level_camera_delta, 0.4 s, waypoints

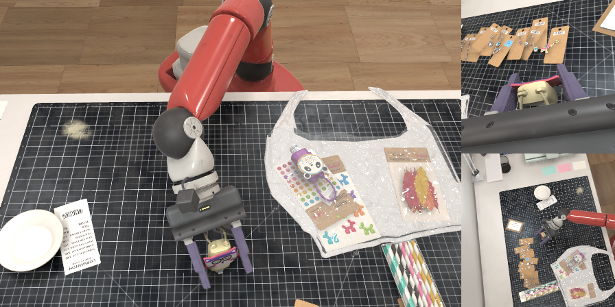R -1 641 233, 32 59 -74, -94 10 -33, 57. Camera 684, 1 82 58, 100 -1 0

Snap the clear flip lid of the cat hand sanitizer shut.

R500494513449496491485
